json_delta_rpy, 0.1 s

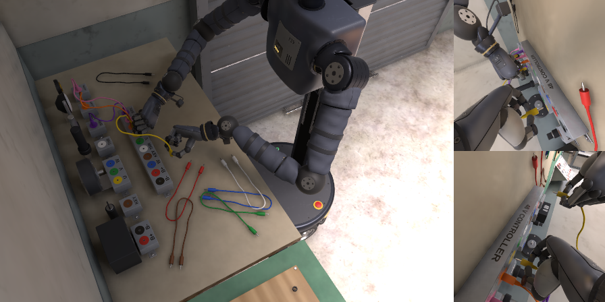R 647 -139 80, 88 -25 -40, 26 97 -2, 1, tips 19 34 106, 19 56 108, 6 45 62, -10 43 56, -22 42 51. L 575 43 104, 89 27 -36, -29 96 0, 1, tips 19 -34 106, 19 -56 108, 7 -45 63, -10 -43 56, -22 -42 51. Base. Camera 752 811 1214, -26 -51 -82, -89 46 0

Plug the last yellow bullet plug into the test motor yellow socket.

{"right": {"position": {"x": 0.3, "y": -0.1, "z": -2.5}, "grip": 0.00}, "left": {"grip": 0.00, "thumb": {"thumb_x": -1.0, "thumb_y": -0.1, "thumb_z": -0.2}}}
